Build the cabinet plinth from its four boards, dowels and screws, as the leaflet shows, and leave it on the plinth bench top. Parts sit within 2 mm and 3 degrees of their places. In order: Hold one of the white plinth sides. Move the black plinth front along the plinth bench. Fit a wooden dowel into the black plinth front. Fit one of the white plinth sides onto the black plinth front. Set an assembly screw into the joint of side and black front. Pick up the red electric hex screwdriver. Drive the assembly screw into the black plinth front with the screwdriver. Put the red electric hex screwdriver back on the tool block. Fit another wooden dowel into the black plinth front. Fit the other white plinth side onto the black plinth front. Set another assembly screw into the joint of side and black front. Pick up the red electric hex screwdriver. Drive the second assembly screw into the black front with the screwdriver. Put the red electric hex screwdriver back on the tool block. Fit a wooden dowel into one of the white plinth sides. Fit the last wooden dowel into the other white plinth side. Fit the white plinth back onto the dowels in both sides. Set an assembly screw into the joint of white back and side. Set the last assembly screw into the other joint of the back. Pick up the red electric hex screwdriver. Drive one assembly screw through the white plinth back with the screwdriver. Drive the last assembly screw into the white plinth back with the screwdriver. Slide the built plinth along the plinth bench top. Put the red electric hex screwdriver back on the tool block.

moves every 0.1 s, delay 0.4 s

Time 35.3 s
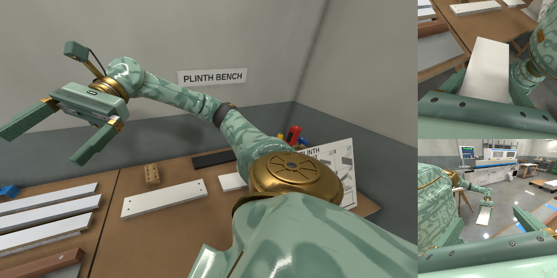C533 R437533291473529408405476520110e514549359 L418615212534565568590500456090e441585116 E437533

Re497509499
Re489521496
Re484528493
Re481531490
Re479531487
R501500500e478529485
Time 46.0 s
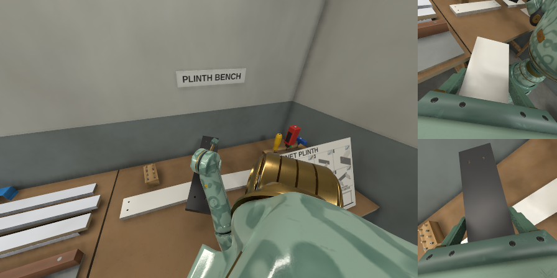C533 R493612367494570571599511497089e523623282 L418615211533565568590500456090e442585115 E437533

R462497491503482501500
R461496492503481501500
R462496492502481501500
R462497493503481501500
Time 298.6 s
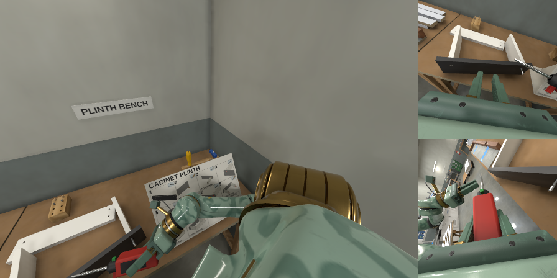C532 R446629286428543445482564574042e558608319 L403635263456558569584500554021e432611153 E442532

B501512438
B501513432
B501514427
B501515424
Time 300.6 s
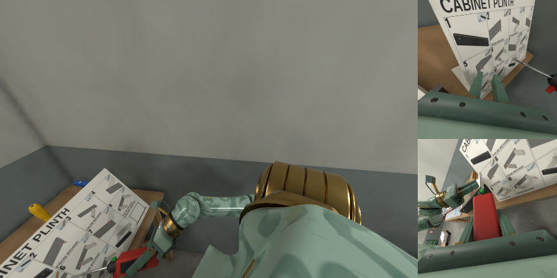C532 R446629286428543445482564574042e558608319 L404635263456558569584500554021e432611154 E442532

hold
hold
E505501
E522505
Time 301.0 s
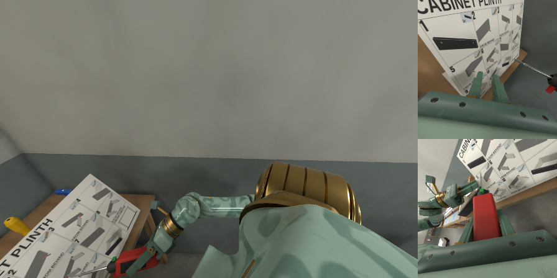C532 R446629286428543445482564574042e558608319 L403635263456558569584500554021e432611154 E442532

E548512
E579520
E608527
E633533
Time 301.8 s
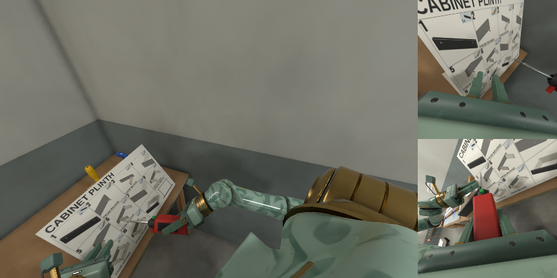C537 R470627302414543474509564576042e586606293 L422633295483557580598500521021e410609183 E463537

E637534
E614529
E586522
E553513
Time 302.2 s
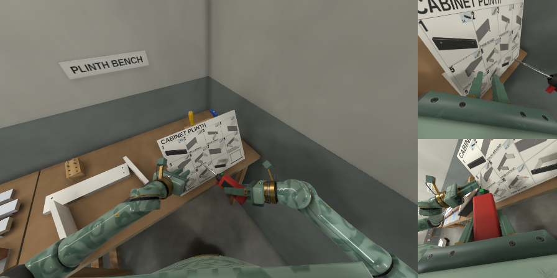C547 R524624306417543535556564553042e607602226 L482630332538557573589500454021e402605253 E502547

hold
hold
hold
hold
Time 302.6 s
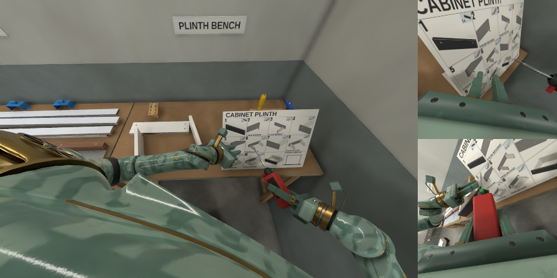C554 R556622288443543570574564521042e593600178 L531627330567557547557500418021e423603298 E530554

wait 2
R488507502 L496487504496496502500
R475517505 L492473508492492504503
R466523508 L488465512489489506500
R461526508 L484463518488487507505
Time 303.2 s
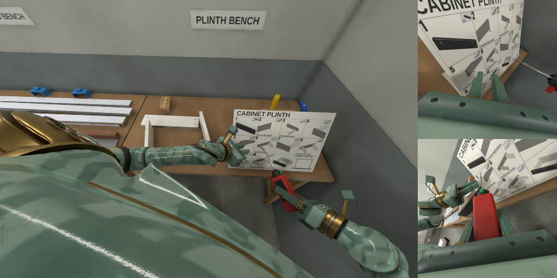C554 R560622285447543573575564516042e590600173 L537627328570557543552500415021e427603302 E533554

R459527508 L479469526488485507500
R460527508 L474478533488484507506e514494514
R460527509 L471487538489483507500e509493514
R459528508 L469494540490482507505e504490515
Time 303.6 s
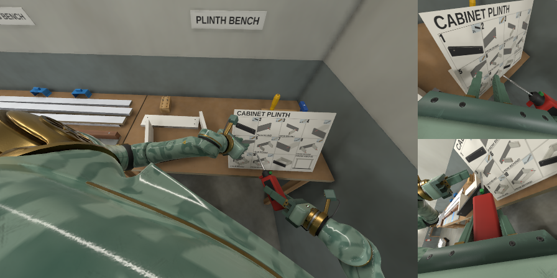C554 R551628287447543573575564516042e583604175 L534618332562565544561495421024e431602305 E533554

R459528508499501500500 L468499541491481506500e500490514
R460526508 L468504540492481506506e499490512
R465523507 L469510539492480506500e500492509
R471519505 L471517537493480506505e501495506
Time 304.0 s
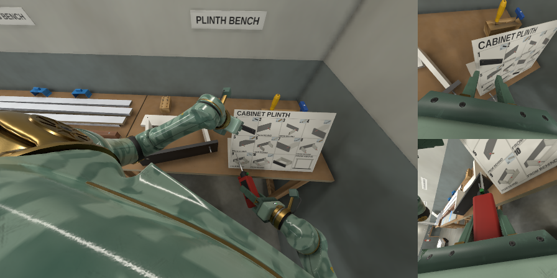C554 R533640291447543573575564517042e570610180 L523607345545578544579489439036e437600312 E533554

R484511502 L476527531494479505500
R495503500 L480536525495479505500
L485543517496479504500
L489545512496479504500
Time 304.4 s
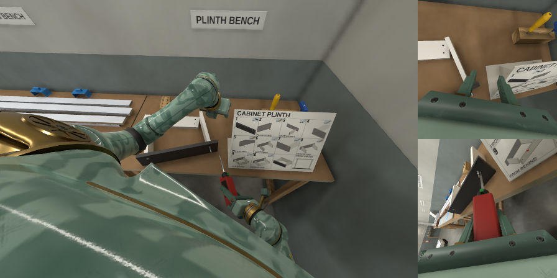C554 R516652295447543573575565516042e557614185 L509609362525587543594490466047e437596317 E533554

L492542507497481503500
L494535505498484503500
L497520502499491502500
L499506500
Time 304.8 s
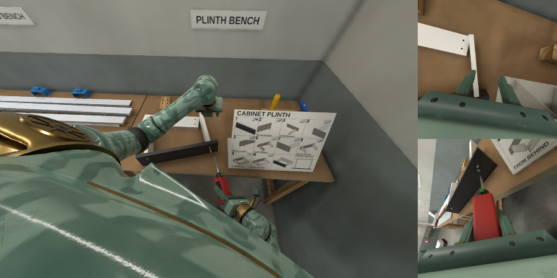C554 R511655296447544573575564515042e554614187 L500624374505591540600496497052e439596316 E533554

hold
hold
hold
hold
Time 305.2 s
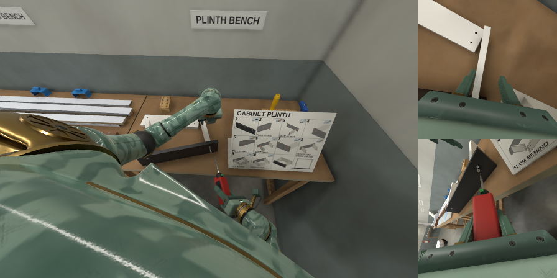C554 R512655296447544573575565515042e554614187 L497638376492593536598501521052e443598315 E533554

R501499500 L501499499
L502499499
hold
R500499499
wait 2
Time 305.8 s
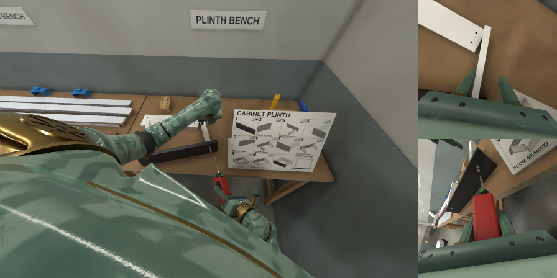C554 R512655296447544573575564515042e554614187 L497638376492593537598500520052e444598315 E533554

L491506502500498501500
L483513505499497502500
L485519507
L492522508
L497523509
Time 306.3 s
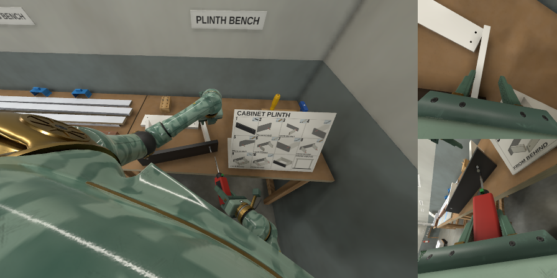C554 R512655296447544573575564515042e554614187 L497638376492593537598500521052e443598315 E533554

L498523509
L498523508
L498521508
L499512505
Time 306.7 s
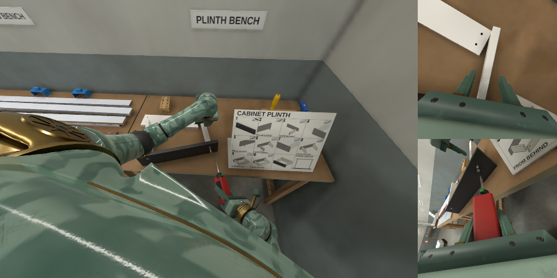C554 R512655296447544573575564515042e554614187 L492646379489593535597502523052e441598315 E533554

L499503501501500500500
hold
hold
hold
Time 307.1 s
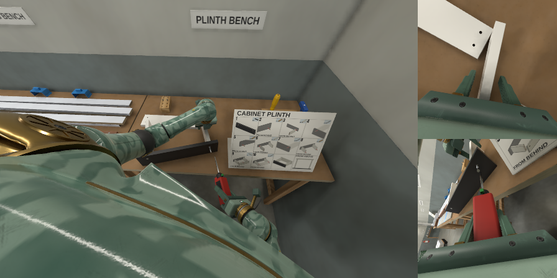C554 R512655296447544573575564515042e554614187 L490657383489593535597502523052e443597316 E533554

L500500500500500500460
L500500500500500500460
L500499500500500500469
hold
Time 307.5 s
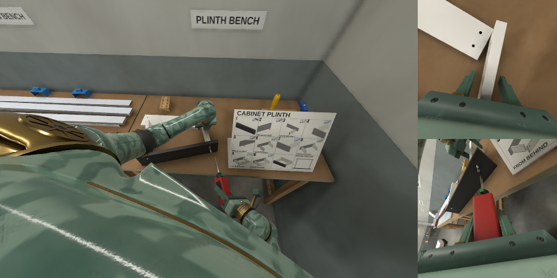C554 R512655296447544573575564515042e554614187 L490657383489593536597502523052e443598316 E533554

hold
hold
R497500505
R493500510501499500500
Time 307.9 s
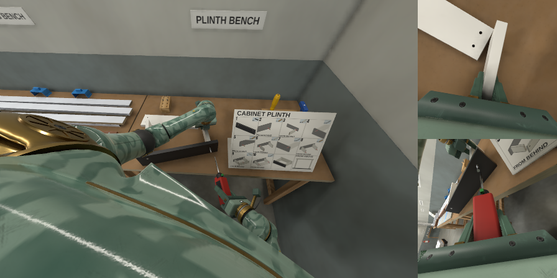C554 R512655296447544573575565515042e554614187 L490657383489593536597503523018e443598316 E533554

R491500512
R492500510500499500500
R496500506
R499499502
hold
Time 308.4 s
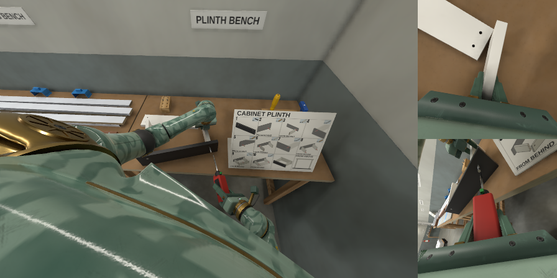C554 R510655299447543573575564516042e553615189 L490657383489593536597503523018e443598316 E533554

hold
R500499500
R500499501
R500499502
R499499502
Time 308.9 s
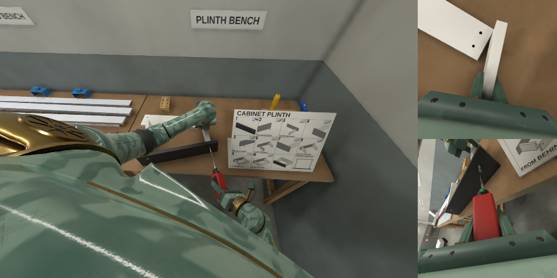C554 R508656301446543572575564517042e552615192 L490657383489593536597503523018e443598316 E533554

R499499502
R500499502
R500499501
R500499501
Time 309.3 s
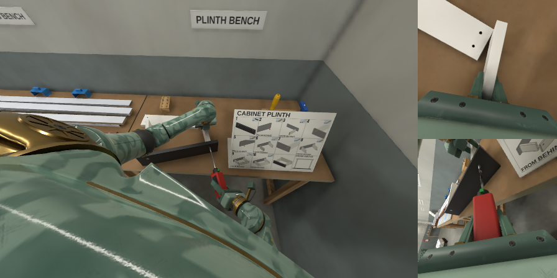C554 R508656302446543572575564517042e552615193 L490657383489593536597503523018e443598316 E533554

R500499501
R500499501
R499499502
hold
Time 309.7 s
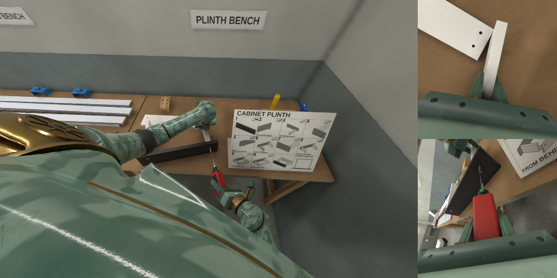C554 R508656303446543572575564517042e551615194 L490657383489593536597503523018e443598316 E533554

R499498502 L501499499
R499498503
R499499504
hold
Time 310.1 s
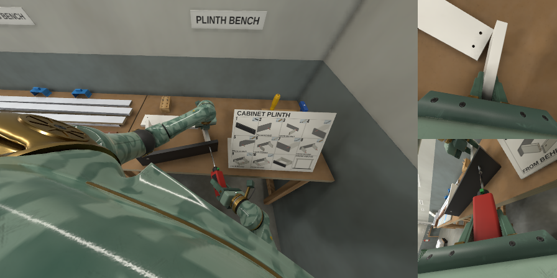C554 R508656303446543572575564517042e551615195 L490657383489593536597503523018e443598316 E533554

R499499503
R499499504
R499499505
hold
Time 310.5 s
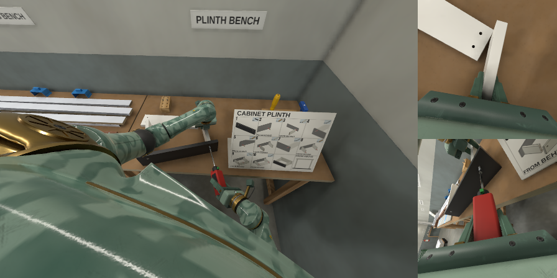C554 R508656304446543573575564517042e551615195 L490657384489593536597503523018e443597316 E533554

R498498505500500501500
hold
hold
hold
